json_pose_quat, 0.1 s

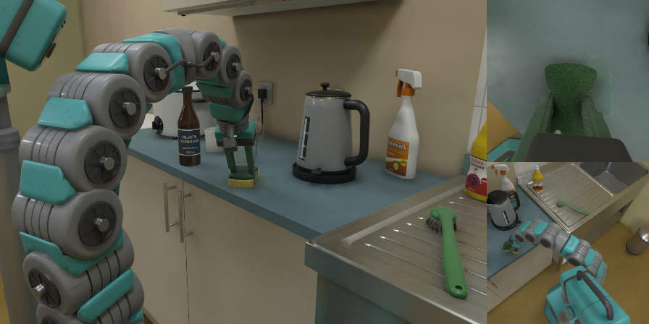R 420 244 804, 33 29 -90, 75 -66 6, 31. Camera -26 -517 1081, 49 83 -27, 86 -51 0
{"arm": {"position": [0.420, 0.244, 0.804], "rotation": [0.064, -0.884, -0.410, -0.216], "gripper": 0.031}}

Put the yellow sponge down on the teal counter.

{"arm": {"position": [0.443, 0.220, 0.802], "rotation": [0.063, -0.885, -0.411, -0.210], "gripper": 0.028}}
